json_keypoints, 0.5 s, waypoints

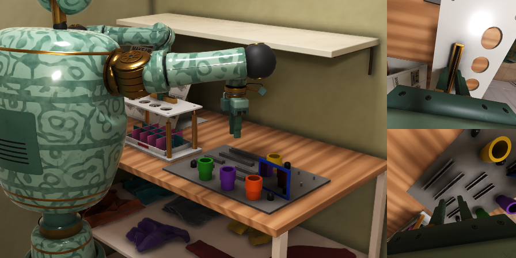R 436 -362 111, -1 0 -100, -72 -69 1, 29. L 497 -61 178, 0 0 -100, -94 33 0, 17. Base. Camera -1055 -1008 685, 83 45 -33, 47 -88 -1
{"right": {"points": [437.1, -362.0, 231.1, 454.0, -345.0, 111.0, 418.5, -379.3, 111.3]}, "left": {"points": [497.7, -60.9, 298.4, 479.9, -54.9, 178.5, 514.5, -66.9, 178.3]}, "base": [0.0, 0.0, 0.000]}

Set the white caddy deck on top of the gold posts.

{"right": {"points": [436.9, -362.0, 231.2, 453.8, -345.0, 111.1, 418.3, -379.3, 111.4]}, "left": {"points": [496.4, -61.2, 287.2, 485.9, -57.4, 167.3, 505.2, -64.1, 167.1]}, "base": [-0.1, -0.1, 0.000]}
